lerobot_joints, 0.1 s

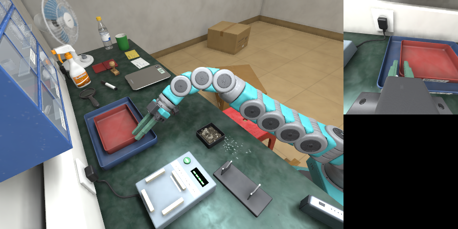R joints -17 23 13 -3 35 27 -46, 909 156 39, 61 60 -52, 70 -71 0, 17. Torso joints 198. Camera 650 488 511, 23 -67 -71, -97 -23 -10
{"j1.pos": -17.2, "j2.pos": 22.9, "j3.pos": 12.6, "j4.pos": -2.9, "j5.pos": 35.5, "j6.pos": 27.3, "j7.pos": -46.5, "grip.pos": 21, "t1.pos": 197.7}

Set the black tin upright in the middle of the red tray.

{"j1.pos": -18.1, "j2.pos": 22.8, "j3.pos": 13.1, "j4.pos": -2.9, "j5.pos": 35.2, "j6.pos": 27.3, "j7.pos": -46.9, "grip.pos": 21, "t1.pos": 197.7}
